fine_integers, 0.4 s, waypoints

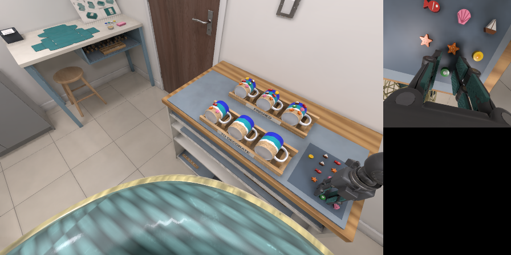R 504 -307 829, 0 0 -100, -23 -97 0, 30. Base. Camera 114 38 1438, 52 31 -80, 52 -86 0
50416,-30715,82947,-31170,3600,-26,3000,0,0,0

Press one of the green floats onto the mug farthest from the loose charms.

50421,-30757,82487,-31171,3597,-48,3000,-11,0,0
